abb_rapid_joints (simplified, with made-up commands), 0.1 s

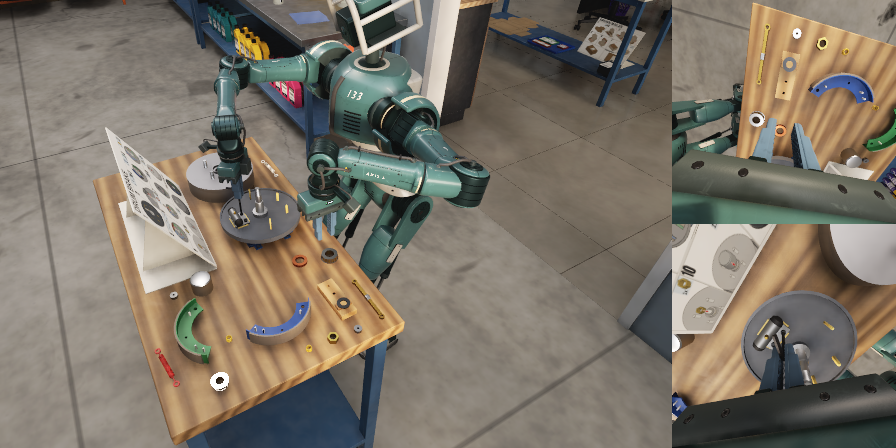R joints 99 6 -96 76 -80 87 -71, 480 32 136, -1 1 -100, -65 -76 0, 5. L joints 124 75 -109 112 104 -99 127, 384 359 207, -1 -1 -100, 100 1 -1, 22. Torso joints 386. Base. Camera 767 1065 947, -38 -64 -67, -87 50 1
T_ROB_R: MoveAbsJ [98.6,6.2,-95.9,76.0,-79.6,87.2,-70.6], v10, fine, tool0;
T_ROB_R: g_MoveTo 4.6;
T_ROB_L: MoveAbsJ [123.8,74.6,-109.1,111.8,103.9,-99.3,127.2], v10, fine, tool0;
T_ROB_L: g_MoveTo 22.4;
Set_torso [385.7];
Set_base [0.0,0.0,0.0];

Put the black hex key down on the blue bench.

T_ROB_R: MoveAbsJ [98.8,6.3,-95.6,75.9,-79.6,87.5,-73.9], v20, fine, tool0;
T_ROB_R: g_MoveTo 0.3;
T_ROB_L: MoveAbsJ [123.8,74.6,-109.1,111.9,103.9,-99.3,127.3], v10, fine, tool0;
Set_base [-0.2,0.0,0.0];
